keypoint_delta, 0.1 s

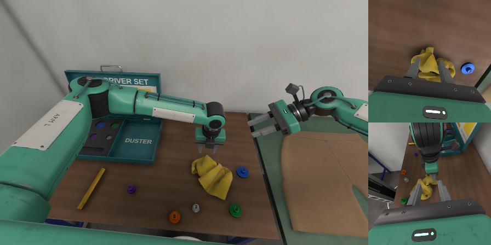R 241 422 360, -82 57 0, 0 0 100, 40. L 97 581 374, -1 100 0, 100 1 -8, 47. Base. Head 5 47. Camera 681, 0 74 68, 100 0 0

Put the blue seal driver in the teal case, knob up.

R500500500 L550500483502500500502500500 B500500500 E501500
